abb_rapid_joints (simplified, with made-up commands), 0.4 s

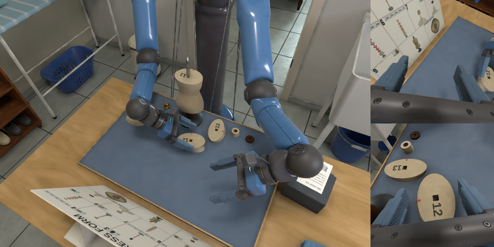R joints -28 24 80 51 -94 105, 452 183 55, -30 72 -62, 93 38 -1, 88. L joints 33 42 72 61 -110 107, 641 362 197, 35 -76 -55, -91 -42 0, 82. Torso joints 623. Base. Camera 929 463 821, -53 -33 -78, -48 88 -5
T_ROB_R: MoveAbsJ [-28.4,24.0,80.4,51.4,-94.3,105.4], v10, fine, tool0;
T_ROB_R: g_MoveTo 87.9;
T_ROB_L: MoveAbsJ [33.2,42.2,72.1,61.4,-109.6,106.6], v10, fine, tool0;
T_ROB_L: g_MoveTo 82.2;
Set_torso [623.5];
Set_base [0.0,0.0,0.0];

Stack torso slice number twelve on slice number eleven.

T_ROB_R: MoveAbsJ [-28.4,24.0,79.5,51.4,-93.8,104.7], v10, fine, tool0;
T_ROB_L: MoveAbsJ [33.2,42.2,71.9,61.4,-109.6,106.5], v10, fine, tool0;
Set_base [0.0,0.1,0.0];
